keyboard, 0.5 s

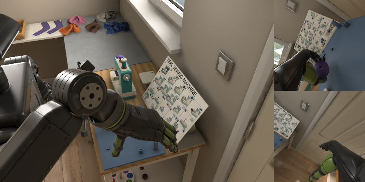R 6 419 312, 0 100 0, 96 0 29, 96, tips 15 -12 123, 21 106 124, 4 106 125, -13 107 122, -28 104 102. L -133 870 812, 28 85 44, -93 35 -9, 51, tips 15 -11 124, 24 -77 125, 6 -77 125, -10 -42 56, -22 -41 51. Base. Camera 930, -1 64 77, 100 1 0

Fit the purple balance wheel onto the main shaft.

L> d10 r11 w25 i13 q12 l9 x15
